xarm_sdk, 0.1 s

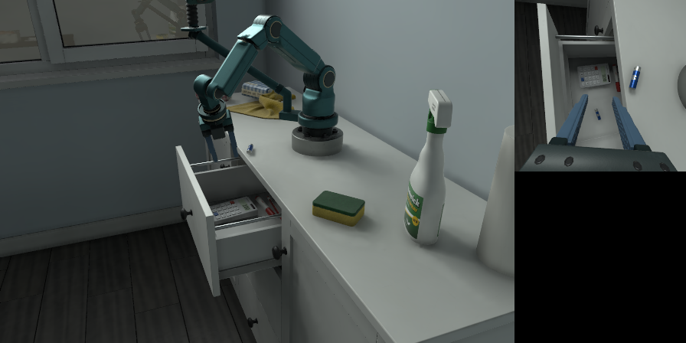R 194 -197 819, -40 -7 -91, -54 82 17, 46. Camera 1092 361 1264, -80 -41 -43, -45 90 -3
arm.set_servo_cartesian([193.8, -197.4, 818.7, 169.5, -21.6, -142.6])
arm.set_gripper_position(487)

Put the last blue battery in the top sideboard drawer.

arm.set_servo_cartesian([151.6, -175.8, 850.1, 177.1, -33.1, -153.9])
